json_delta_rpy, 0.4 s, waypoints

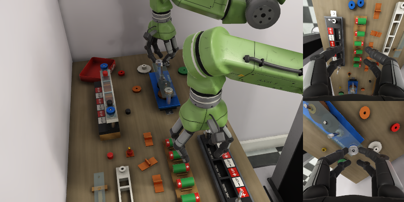R 412 -309 88, 0 1 -100, 72 -69 0, 21, tips 18 -18 147, 18 19 147, -18 16 146, -18 -15 146. L 421 166 151, -1 0 -100, 100 1 -1, 56, tips 18 36 147, 18 -36 147, -18 -36 147, -18 36 147. Base. Camera 587 585 683, -11 -74 -66, -98 17 -3

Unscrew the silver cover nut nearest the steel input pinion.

{"right": {"position": {"x": 13.7, "y": -5.0, "z": 0.0}, "rotation": {"roll": -0.2, "pitch": -0.2, "yaw": 46.6}, "grip": 0.02, "thumb": {"thumb_x": 0.1, "thumb_y": 18.7, "thumb_z": -6.8}, "index": {"index_x": 0.0, "index_y": -26.7, "index_z": -11.6}, "middle": {"middle_x": 0.0, "middle_y": -21.4, "middle_z": -9.0}, "ring": {"ring_x": 0.0, "ring_y": 21.0, "ring_z": -8.9}}, "left": {"position": {"x": 0.2, "y": -0.1, "z": -0.1}, "grip": 0.45, "thumb": {"thumb_x": 0.0, "thumb_y": 0.6, "thumb_z": 0.2}, "index": {"index_x": 0.0, "index_y": -0.6, "index_z": 0.0}, "middle": {"middle_x": 0.0, "middle_y": -0.6, "middle_z": 0.0}, "ring": {"ring_x": 0.0, "ring_y": 0.6, "ring_z": 0.1}}, "base": {"forward": 0.0, "left": -0.1, "turn_left": 0.0}}
